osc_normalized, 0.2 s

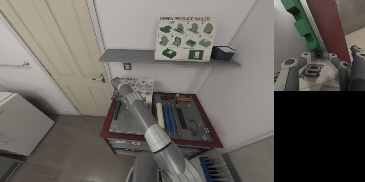R 687 433 67, 0 1 -100, 44 90 1, 26, tips 0 -28 175, 30 106 171, 0 21 177, -30 108 170. Base. Camera 22 165 891, 72 7 -69, 10 -99 0

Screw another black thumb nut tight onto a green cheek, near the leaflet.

[0.002, -0.004, 0.001, 0.000, 0.000, 0.468, 0.69, 0.000, 0.014, -0.006, 0.000, 0.000, 0.000, 0.000, 0.000, 0.000, 0.000, 0.000, 0.000, 0.000, 0.000, 0.000]
